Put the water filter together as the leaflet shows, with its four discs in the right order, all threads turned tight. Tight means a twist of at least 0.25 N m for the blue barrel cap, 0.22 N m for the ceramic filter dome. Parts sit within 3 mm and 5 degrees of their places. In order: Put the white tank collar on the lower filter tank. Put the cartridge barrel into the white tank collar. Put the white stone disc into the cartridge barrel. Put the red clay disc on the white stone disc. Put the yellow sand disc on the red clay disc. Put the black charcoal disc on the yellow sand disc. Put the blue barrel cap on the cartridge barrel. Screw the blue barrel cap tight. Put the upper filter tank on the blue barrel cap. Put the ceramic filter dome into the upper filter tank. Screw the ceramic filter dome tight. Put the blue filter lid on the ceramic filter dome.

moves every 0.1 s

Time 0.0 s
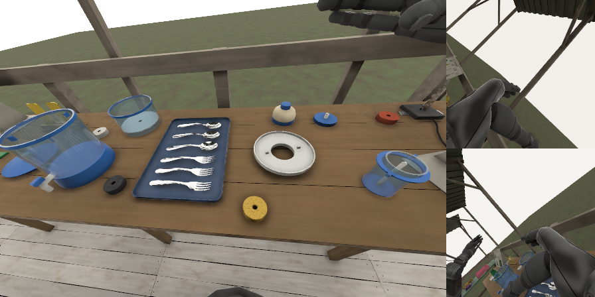C545 R535503302401505491490475596096t515488623i521606624m504606625r487607622l472604602e610576252 L419467330536494593588534468096t515512623i521394624m504394625r487393622l472396602e369526249 E518528

R501499499 L501499498
R500496498 L500496497
R500490496501500500500e499491497 L500490496501500500500e499491497
R500483495e498483493 L500482494e498482493
R500477494e497476490 L500476493e498473490
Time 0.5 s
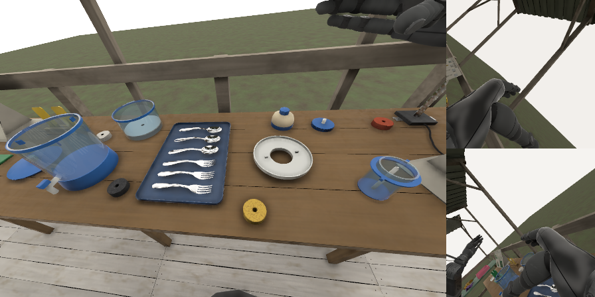C544 R535503303401505491490474596096t515488623i521606624m504606625r487607622l472604602e610575252 L420467331536493593588535469096t515512623i521394624m504394625r487393622l472396602e369526250 E518528

R500474496e496474491 L500474495e499469490
R501471498501500500500e495471493 L500472498500500500500e500466490
R501474499e494473493 L501474499e499467490
R500478500e495475491 L501477499e499469491
R500479499e495476491 L501478499e499470492
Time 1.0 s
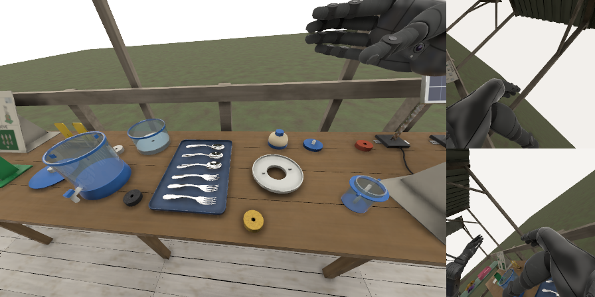C539 R539506313400505492491473596096t515488623i521606624m504606625r487607622l472604602e611579258 L423470342537493593588534468096t515512623i521394624m504394625r487393622l472396602e372527257 E518528

R501477499e495475492 L501477499e499470492
R501477499e495475493 L501477499e500470493
R501479499e495476493 L501478499e499471493
R501478499e495476493 L501478499e499471493
R501479499e495476493 L501478499e500472494
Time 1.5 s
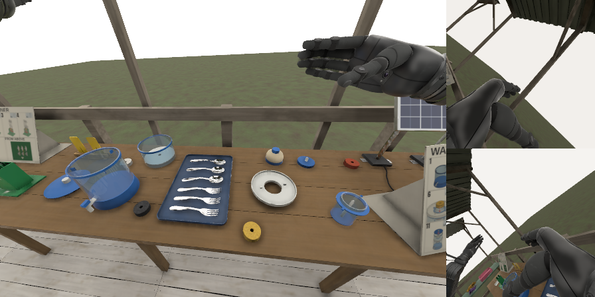C535 R542510321400505492491473596096t515488623i521606624m504606625r487607622l472604602e611581262 L427474351537493593588535467096t515512623i521394624m504394625r487393622l472396602e374527262 E518528

R501478500e496476494 L501478499e500472495
R501479500499500500500e496476494 L501478500e500472495
R501479500e496476494 L501478500e500473496
R501479500e496476494 L502478500e500472496
R501479500e496476495 L502478500e500472497
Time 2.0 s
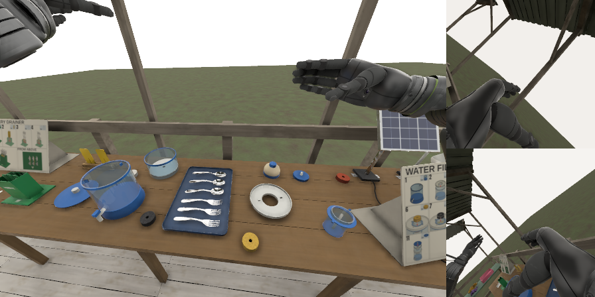C532 R545513329400505493491474596096t515488623i521606624m504606625r487607622l472604602e611583266 L429477359537493593588535467096t515512623i521394624m504394625r487393622l472396602e377526267 E518528

R502480500e496477495 L502479501e500474497
R502483500e497480494 L501483501499500500500e499477499
R502489501e497485494 L501488501e499483500
R501495501 L502495501
R501499501499500500500
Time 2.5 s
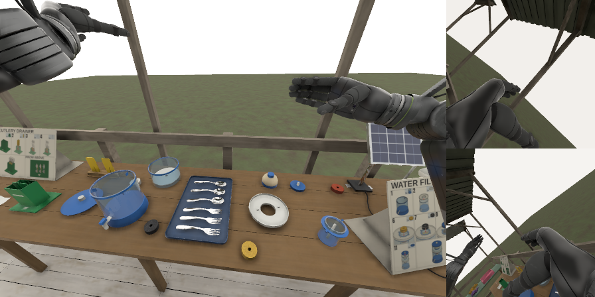C530 R546517334400505493492474596096t515488623i521606624m504606625r487607622l472604602e611584268 L431481364537494593588534467096t515512623i521394624m504394625r487393622l472396602e378526271 E518528

hold
hold
hold
hold
E493506
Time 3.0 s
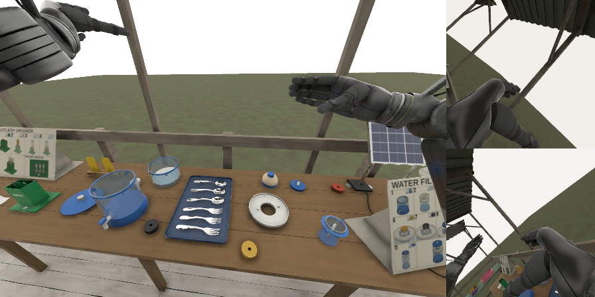C530 R546517334400505492491475596096t515488623i521606624m504606625r487607622l472604602e611583268 L431481364537494593588534467096t515512623i521394624m504394625r487393622l472396602e378526271 E518528

R501499498 E473525
E448548
E432563
E437558
hold
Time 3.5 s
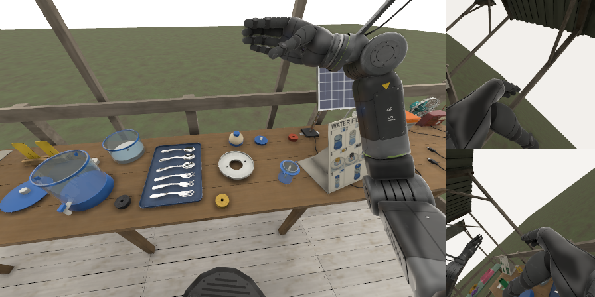C545 R517512344406505466466475591096t515488623i521606624m504606625r487607622l472604602e597578298 L398476343511494599594534491096t515512623i521394624m504394625r487393622l472396602e371521239 E502542

hold
hold
hold
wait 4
R501497499499500501500
R500495499498500503500e502498500
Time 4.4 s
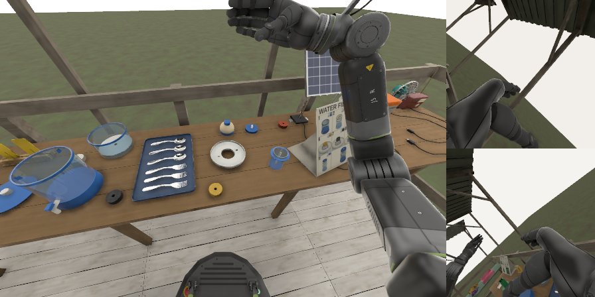C547 R512511345407505462462475589096t515488623i521606624m504606625r487607622l472604602e594578302 L393475339507494600594534495096t515512623i521394624m504394625r487393622l472396602e371520234 E500544

R498491498496499504500e504496499
R497488497494499506500e506493499
R497484497492499508500e507491499
R497482498490498510500e509490498
R498480500488498512500e510488498
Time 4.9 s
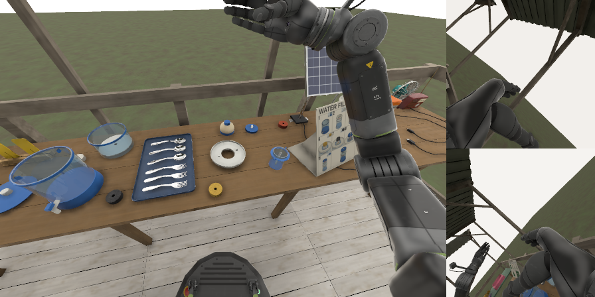C547 R510505344408492461463480591096t515488623i521606624m504606625r487607622l472604602e597574302 L393475339507494600594534495096t515512623i521394624m504394625r487393622l472396602e371520234 E500544

R499479502485498514500e512486497
R501480504481498516500e514485495
R505480508479499517500e515483494
R509482514477500519500e515483493
R514484520474500521500e516481492
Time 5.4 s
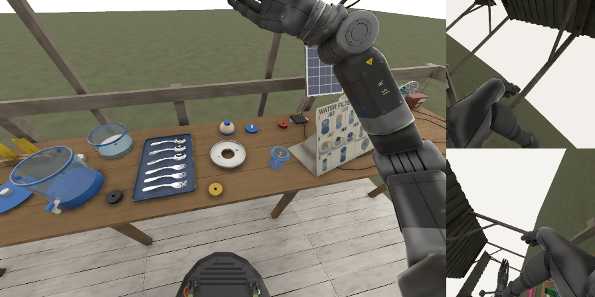C547 R511493348418453468463502593096t515488623i521606624m504606625r487607622l472604602e603566299 L393475339507494600594534495096t515512623i521394624m504394625r487393622l472396602e371520234 E500544

R520488526472501523500e517480491
R528494532470504525500
R537501538469506527500
R546508541469509529500
R557517543469511531500e518481484
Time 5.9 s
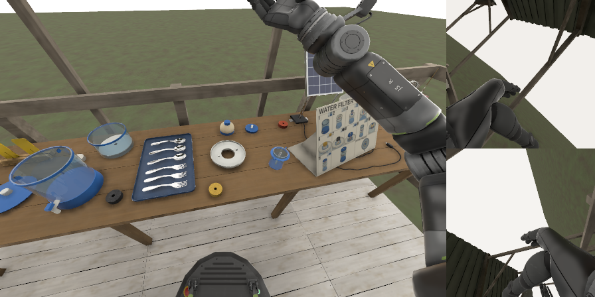C547 R527490367448415509461532586096t515488623i521606624m504606625r487607622l472604602e612557294 L393475339507494600594534495096t515512623i521394624m504394625r487393622l472396602e371520234 E500544

R573526544468515535500e520482481
R595534542467518542500e522485477
R616541536467520549500e524487472 L501499499
R627543524470521554500e524490469
R625544509476521555500e521495471
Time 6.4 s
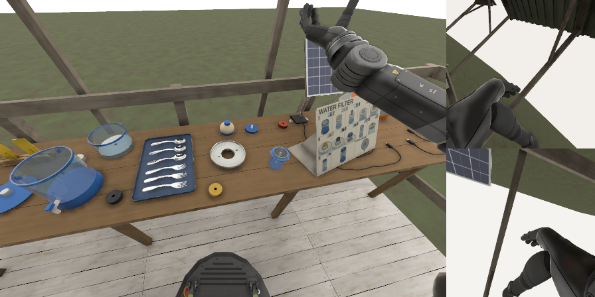C547 R579508389525425561454546576096t515488623i521606624m504606625r487607622l472604602e623550282 L393475339507494600594534495096t515512623i521394624m504394625r487393622l472396602e371520234 E500544

R615546496481520555500e520498470
R602546485485520554500e517499472
R592547476488521552500e515499472
R578547469490521549500e513500474
R565546464492521546500e512499474
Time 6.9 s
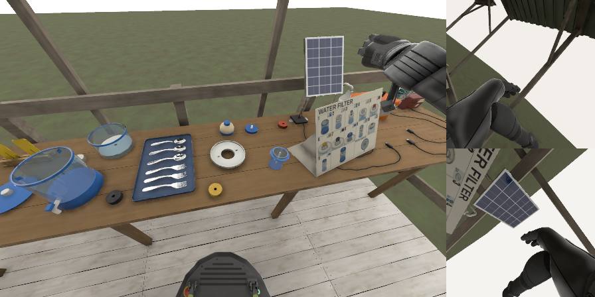C547 R629533382583489554449523583096t515488623i521606624m504606625r487607622l472604602e632550267 L393475339507494600594534495096t515512623i521394624m504394625r487393622l472396602e371520234 E500544

R551542462494520542500e510500476
R541538462495520538500e509500476
R531534465496518533500
R524528467497517530500
R517523471497515526500
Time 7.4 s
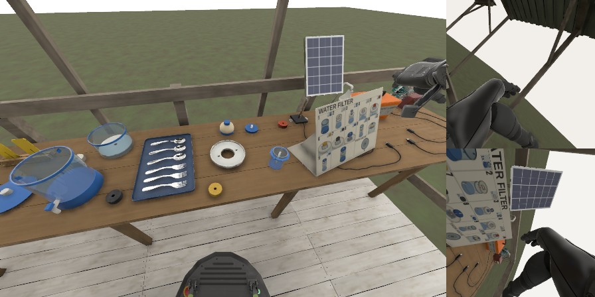C547 R652557361580556521474502596096t515488623i521606624m504606625r487607622l472604602e636550256 L393474339507494600594534495096t515512623i521394624m504394625r487393622l472396602e371520234 E500544

R512518475498512521500
R508514481498509516500
R505509486498507511500
R502505492499505507500
R501502496
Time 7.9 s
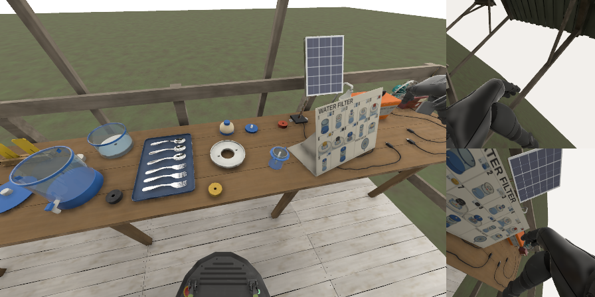C547 R656565351565576507489500599096t515488623i521606624m504606625r487607622l472604602e637551251 L393474339507494600594534495096t515512623i521394624m504394625r487393622l472396602e371520234 E500544

hold
hold
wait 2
R499499501
R498498501
hold
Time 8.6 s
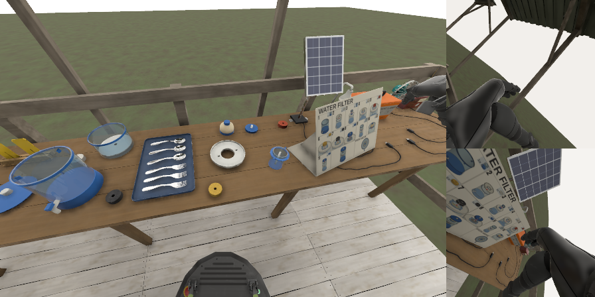C547 R656564351564576507490500599096t515488623i521606624m504606625r487607622l472604602e637551251 L393474339507494600594534495096t515512623i521394624m504394625r487393622l472396602e371520234 E500544

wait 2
E504501
E524501
E553503
E578503
E586504
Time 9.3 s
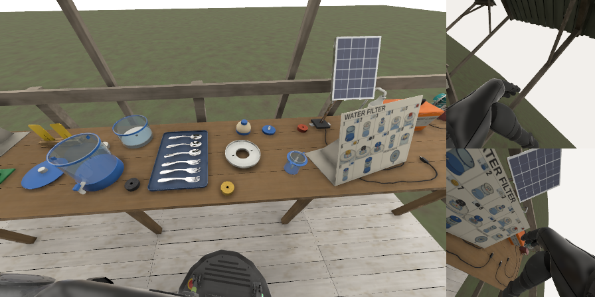C547 R674564323564576496506500600096t515488623i521606624m504606625r487607622l472604602e639550228 L413474355524494597592534480096t515512623i521394624m504394625r487393622l472396602e373520256 E510544

E571503
hold
hold
hold
hold
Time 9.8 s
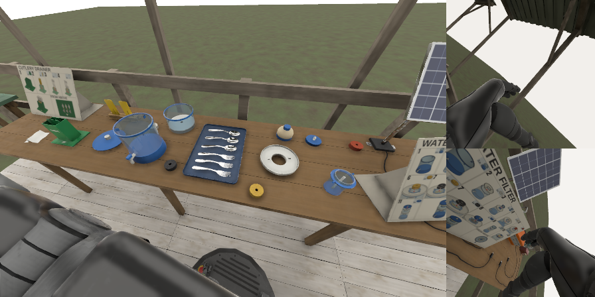C548 R691564279562576481530500595096t515488623i521606624m504606625r487607622l472604602e634550195 L445474373546494588584534458096t515512623i521394624m504394625r487393622l472396602e383520286 E524545

hold
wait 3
Li498500500m500512501r500507501l500501500
Li496500500m500543488r500533498l502518507
Li495500500m501558464r502561474l505549500
Lm502542455r502554453l507562474
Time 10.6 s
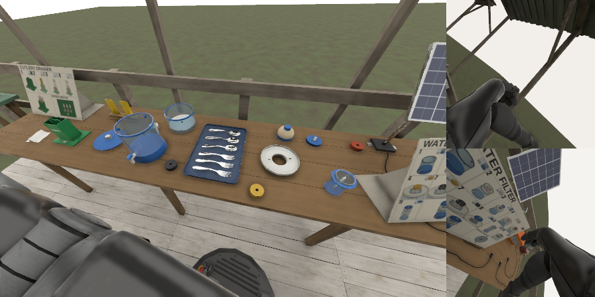C548 R691564279562576480531500595096t515488623i521606624m504606625r487607622l472604602e634550195 L446474374547494588584534458080t515512623i517394624m504438611r486432617l473419609e383520287 E524545

Li498500500m502518467r504529453l505542454
Lm501504486r502506474l503513462
Lm500502493r500501491l501500483
Lm500501495r500500495l501500494
Lr500499496l500500496
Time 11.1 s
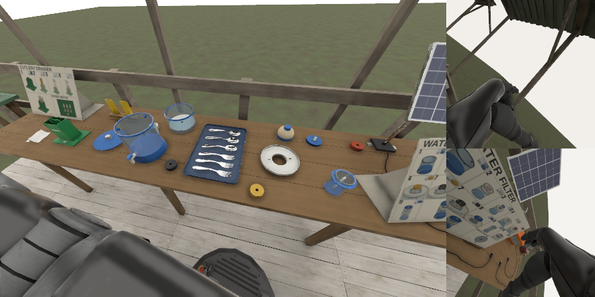C548 R691564279562576480531500595096t515488623i521606624m504606625r487607622l472604602e634550195 L446474374547494588584534458072t515512623i515395624m506456575r490460569l479461562e383520287 E524545

Lr500500498l500500498e500492492
Lr500500499l500500499e501486487
Le502483484
Le503483484
L503504500501501502500t500495501i500505501e501490488
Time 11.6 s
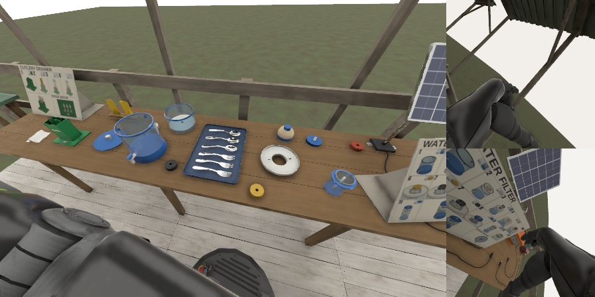C548 R691564279562576480531500595096t515488623i521606624m504606625r487607622l472604602e634550195 L446474374547494588584534458071t515512623i515394624m506457574r490460566l479461560e384514281 E524545

L508512499502503506500t500489502i500510502e497503496
L513522499503505511500t500489501i500512501e493516504
L517529498505507514500t500489500i500506500e490524508
L520534497506508516500t500497500i500504500
L522535496506508516500t500496500i500504500
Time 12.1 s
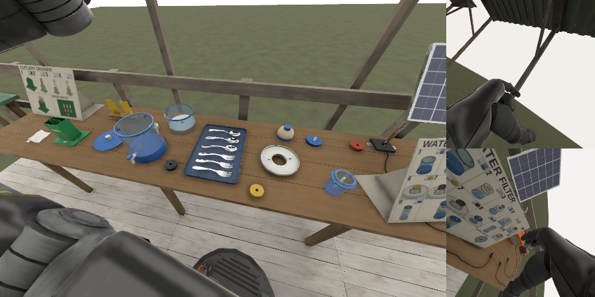C548 R691564279561576480531500595096t515488623i521606624m504606625r487607622l472604602e634550195 L453486372555498583571552454051t515498625i515407625m506457574r490460566l479461560e380521283 E524545

L522535497506509516500t500495500i500507500
L522534497506509517500t500499500i500502500
L522534497506509517500t500496500i500504500e495531508
L522534496506508517500t500501500i500498500e497527507
L522533496506508516500e497522505
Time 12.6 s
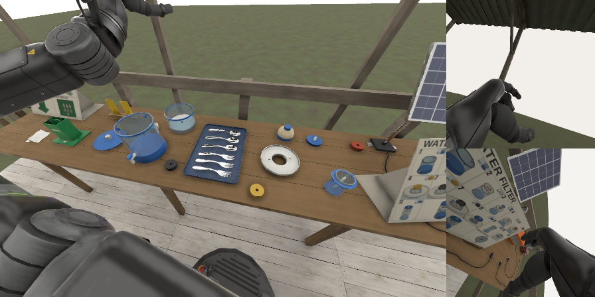C548 R691564279561576480531500595096t515488623i521606624m504606625r487607622l472604602e634550195 L465504370566508575545575452044t515494625i516413625m506457574r490460566l479461560e377537287 E524545

L523533496506509516500e499518505
L523534497506509516500e500515505
L523534497506509517500
L522534497506508517500
L522533497506508517500
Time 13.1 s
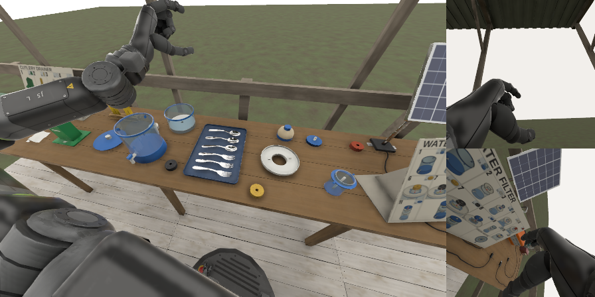C548 R691564279561576480531500595096t515488623i521606624m504606625r487607622l472604602e634550195 L476520368572520567517588455047t515496625i515411625m506457574r490460566l479461560e377545290 E524545

L522534497505509516500
L522534497505509516500
L524533496506509516500
L524532496507509517500
L524533496506508517500
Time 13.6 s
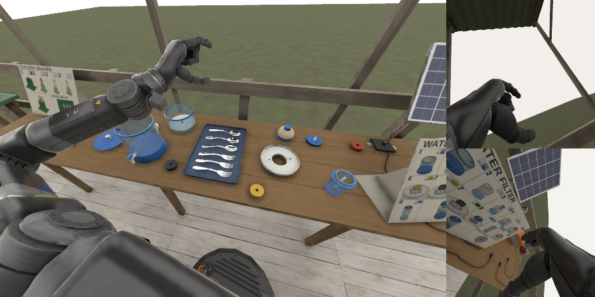C548 R691564279562576480531500595096t515488623i521606624m504606625r487607622l472604602e634550195 L489540365573536558482592466047t515496625i515411625m506457574r490460566l479461560e381562296 E524545

L523533496506508517500
L523533496506509517500
L522533496506509517500
L522533496506508517500
L523534495506508517500
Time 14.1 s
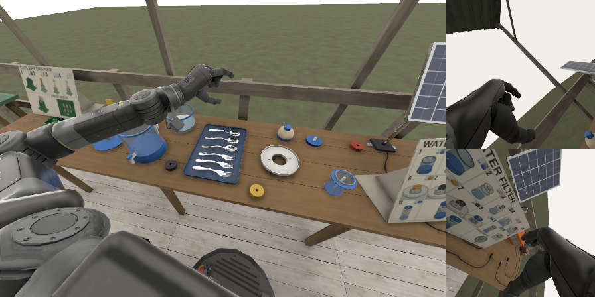C548 R691564279562576480531500595096t515488623i521606624m504606625r487607622l472604602e634550195 L500556363569550552454586479047t515496625i515411625m506457574r490460566l479461560e385563303 E524545

L523534495506508516500
L523535495506508517500
L524535495506509517500
L524534495506509517500
L524534495506508517500
